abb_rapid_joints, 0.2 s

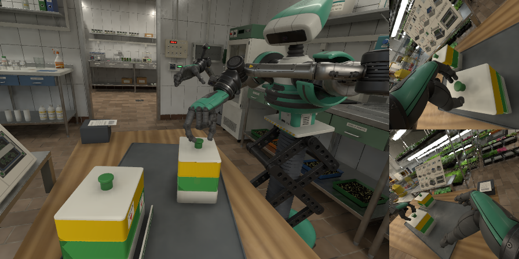R joints 42 47 -19 122 -105 56 -117, 504 -70 276, -3 88 -48, 100 6 4, 96, tips 15 -12 123, 21 106 124, 4 106 125, -13 107 122, -28 104 102. L joints 124 69 -114 117 54 -77 67, 538 328 170, 3 21 -98, -95 -30 -9, 43, tips 16 -15 124, 23 -74 125, 6 -73 125, -10 -41 65, -22 -39 58. Torso joints 216. Camera 670 856 388, -20 -92 -34, -98 19 6
T_ROB_R: MoveAbsJ [42.3,47.1,-18.9,122.2,-104.6,56.4,-117.1], vmax, fine, tool0;
T_ROB_R: g_MoveTo 96.0;
T_ROB_R: Set_thumb [14.9,-12.0,123.1];
T_ROB_R: Set_index [21.1,105.6,124.2];
T_ROB_R: Set_middle [3.9,106.3,125.3];
T_ROB_R: Set_ring [-12.5,106.7,121.6];
T_ROB_R: Set_little [-28.1,104.4,102.2];
T_ROB_L: MoveAbsJ [123.7,69.1,-113.5,116.8,54.2,-77.2,66.8], vmax, fine, tool0;
T_ROB_L: g_MoveTo 43.4;
T_ROB_L: Set_thumb [16.2,-14.8,124.3];
T_ROB_L: Set_index [23.3,-73.5,125.2];
T_ROB_L: Set_middle [6.1,-73.0,124.9];
T_ROB_L: Set_ring [-10.3,-41.0,64.6];
T_ROB_L: Set_little [-21.8,-39.3,58.2];
Set_torso [215.6];

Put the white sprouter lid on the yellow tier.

T_ROB_R: MoveAbsJ [42.3,47.1,-18.9,122.3,-104.6,56.4,-117.1], vmax, fine, tool0;
T_ROB_L: MoveAbsJ [127.2,73.1,-110.5,121.7,57.4,-82.4,64.0], vmax, fine, tool0;
T_ROB_L: g_MoveTo 55.2;
T_ROB_L: Set_thumb [15.1,-9.0,124.3];
T_ROB_L: Set_index [23.3,-84.0,125.2];
T_ROB_L: Set_middle [6.0,-84.0,124.9];
T_ROB_L: Set_ring [-10.4,-40.8,65.8];
T_ROB_L: Set_little [-21.5,-39.4,58.4];
